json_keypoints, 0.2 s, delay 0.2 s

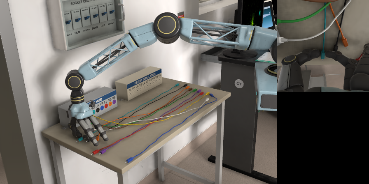R 925 230 7, -5 11 -99, -91 40 9, 15, tips 0 -21 158, 30 124 157, 0 17 159, -30 124 157. Base. Camera 259 1490 799, 27 -88 -38, -96 -27 -6
{"arm": {"points": [931.2, 216.9, 125.8, 941.0, 222.9, 5.1, 909.5, 236.8, 8.2], "thumb": [0.0, -20.6, 157.7], "index": [30.3, 124.4, 157.0], "middle": [0.0, 17.3, 159.2], "ring": [-30.3, 124.4, 156.9]}, "base": [0.0, 0.0, 0.000]}

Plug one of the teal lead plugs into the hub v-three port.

{"arm": {"points": [930.6, 217.1, 124.4, 935.8, 225.1, 4.2, 914.0, 234.8, 6.3], "thumb": [0.0, -13.8, 157.7], "middle": [0.0, 13.3, 160.2], "ring": [-30.3, 125.2, 157.3]}}
